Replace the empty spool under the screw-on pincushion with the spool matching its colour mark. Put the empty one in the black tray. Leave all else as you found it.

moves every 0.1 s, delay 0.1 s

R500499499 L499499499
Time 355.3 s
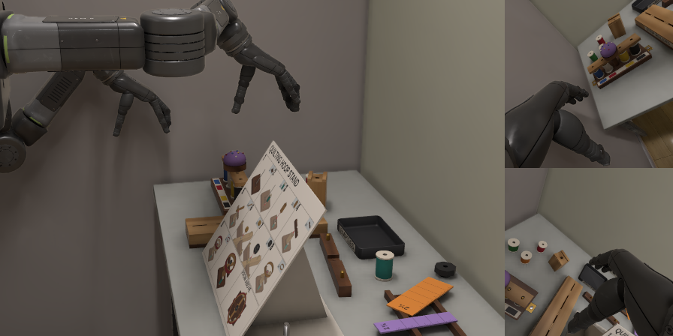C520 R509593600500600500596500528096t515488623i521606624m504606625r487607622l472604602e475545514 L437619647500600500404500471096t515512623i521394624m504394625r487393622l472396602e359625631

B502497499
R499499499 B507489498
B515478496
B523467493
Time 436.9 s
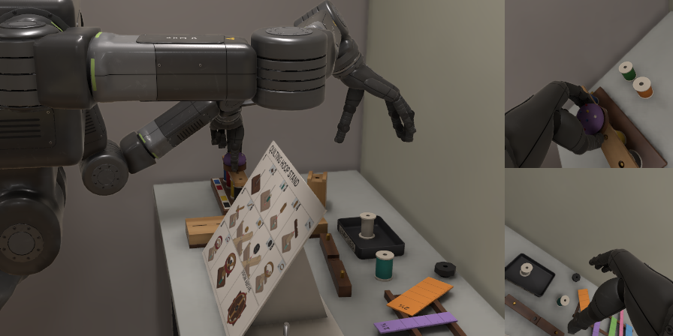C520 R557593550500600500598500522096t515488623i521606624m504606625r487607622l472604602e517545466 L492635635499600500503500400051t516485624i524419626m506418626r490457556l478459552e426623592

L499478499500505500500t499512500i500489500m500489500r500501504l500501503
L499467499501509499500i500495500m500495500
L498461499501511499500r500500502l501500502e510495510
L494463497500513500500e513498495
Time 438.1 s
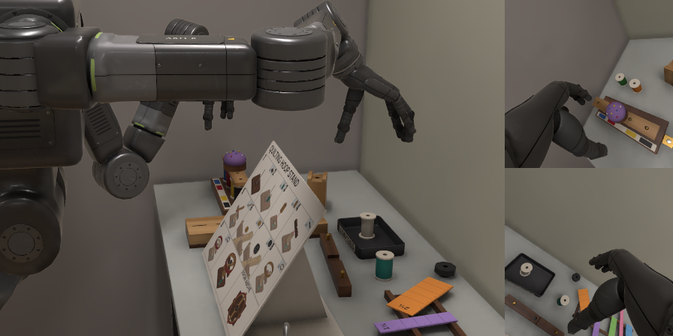C520 R557593550500600500598500522096t515488623i521606624m504606625r487607622l472604602e517545466 L483607629501600500463500407080t515501624i524406626m506405626r490459566l479460559e437621580

L499499500500500500500
hold
L499499499
Ll501500500
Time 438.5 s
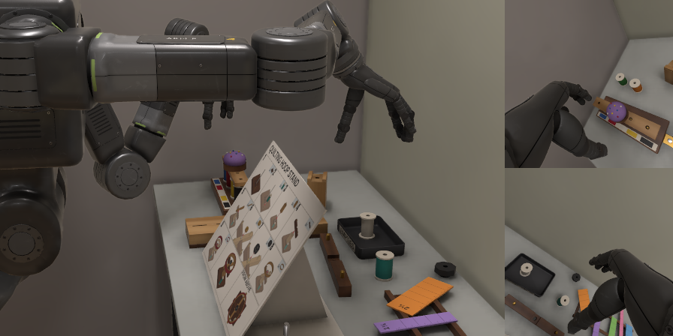C520 R557593550500600500598500522096t515488623i521606624m504606625r487607622l472604602e517545466 L483607630500600500463500407080t515501624i524406626m506405626r490460566l478461560e438621580

hold
hold
hold
hold
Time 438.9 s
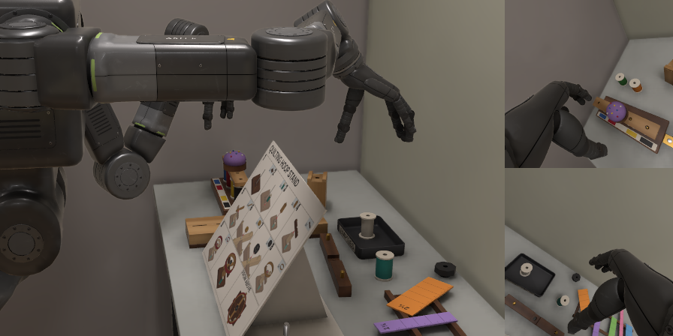C520 R557593550500600500598500522096t515488623i521606624m504606625r487607622l472604602e517545466 L483607629500600500463500407080t515501624i524406626m506405626r490460566l479461560e438622580

hold
hold
hold
hold
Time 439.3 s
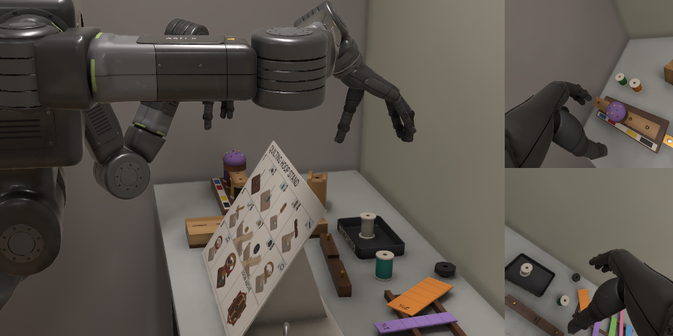C520 R557593550500600500598500522096t515488623i521606624m504606625r487607622l472604602e517545466 L483607629500600500463500407080t515501624i524406626m506405626r490460566l479461560e438622580

done
